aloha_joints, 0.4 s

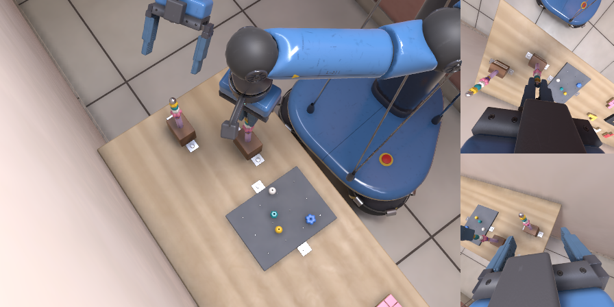R joints 15 6 107 27 -79 -37, 587 -248 194, 62 30 -72, 43 -90 0, 94. L joints -31 35 73 0 -107 -133, 552 -66 178, 0 0 -100, -28 96 0, 12. Torso joints 806. Base. Camera 795 181 1002, -19 -25 -95, -76 66 -2
[-0.538, 0.604, 1.267, -0.001, -1.875, -2.325, 0.13, 0.262, 0.105, 1.873, 0.473, -1.374, -0.651, 1.00, 0.806, 0.000, 0.000, 0.000]

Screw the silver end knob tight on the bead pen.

[-0.538, 0.603, 1.270, 0.001, -1.874, -2.909, 0.24, 0.262, 0.105, 1.874, 0.473, -1.374, -0.651, 1.00, 0.806, 0.000, 0.000, 0.000]
